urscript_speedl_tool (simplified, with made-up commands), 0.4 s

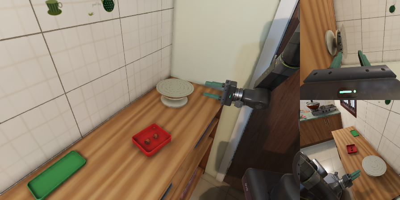R 266 408 681, -89 0 46, 0 -100 0, 51. Base. Camera 520, -2 57 82, 100 3 0

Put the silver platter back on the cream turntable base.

speedl(in_tool([0.001, 0.036, -0.042, -0.01, -0.01, -0.01]), a=5)
rq_move(92)
set_base([0.000, 0.000, 0.000])
